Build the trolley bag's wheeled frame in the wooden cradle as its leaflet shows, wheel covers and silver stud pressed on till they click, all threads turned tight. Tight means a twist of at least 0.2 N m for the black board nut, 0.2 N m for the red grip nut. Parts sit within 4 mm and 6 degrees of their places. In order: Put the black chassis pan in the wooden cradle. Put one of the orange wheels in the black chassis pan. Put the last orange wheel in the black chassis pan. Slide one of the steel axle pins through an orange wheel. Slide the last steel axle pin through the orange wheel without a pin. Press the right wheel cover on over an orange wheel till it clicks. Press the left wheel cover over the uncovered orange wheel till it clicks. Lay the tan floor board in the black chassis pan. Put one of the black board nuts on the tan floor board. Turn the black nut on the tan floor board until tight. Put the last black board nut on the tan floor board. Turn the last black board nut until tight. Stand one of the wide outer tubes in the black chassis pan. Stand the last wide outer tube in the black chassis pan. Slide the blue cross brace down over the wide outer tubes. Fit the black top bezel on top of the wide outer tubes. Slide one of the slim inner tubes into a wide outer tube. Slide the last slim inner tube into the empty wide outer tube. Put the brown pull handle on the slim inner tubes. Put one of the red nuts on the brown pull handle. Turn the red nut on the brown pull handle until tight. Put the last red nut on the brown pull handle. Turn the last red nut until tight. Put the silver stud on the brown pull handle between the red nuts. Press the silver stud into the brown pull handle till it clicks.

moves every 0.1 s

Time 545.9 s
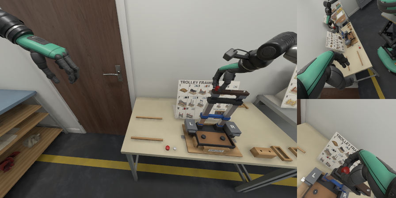C539 R583565351499600499511501599016t515532624i523562624m506565625r490540561l479540555e622535254 L424541330501600501400501491038t515480625i524427625m507426626r490460566l479461560e382544268 E505535

R500498500501544500500t500499500i500501500m500501500r500500502
R500499501501501499500t500499500i500502500m500501500e499497501
R500500500500462499500t501499500i500503500m500502500
R501499498500443500500t500498499i500503500m500502499
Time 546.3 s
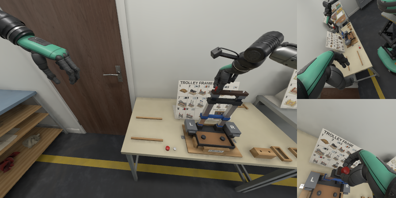C539 R583566351500600499524501597020t515530624i523564624m506567626r490540563l479540556e622535255 L425542330501600501400501491038t515480625i524427625m507426626r490460566l479461560e382544267 E505535

R502500498500440500500t500497499i500503500m500503499
R502499500501441500500t500498500m500502500
R500499502501442501500t500498500
R499499502500441501500t500498500r500500501l500500501
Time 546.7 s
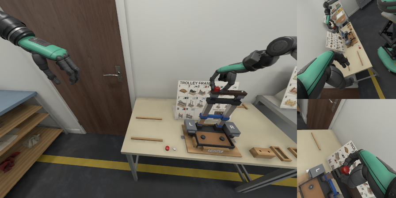C539 R583566351500600499446501584026t515527624i523567624m506570625r490540563l479540556e622538255 L425542330501600501400501491038t515480625i524427625m507426626r490460566l479461560e381544268 E505535

R500499501500440501500t500502501i501499501m500497500r500500504l500499504e480501536
R500499500500440501500m500495500
R500499500501453501500i500498501m500495500
R499499500500494500500t500501500i499500500m500499500
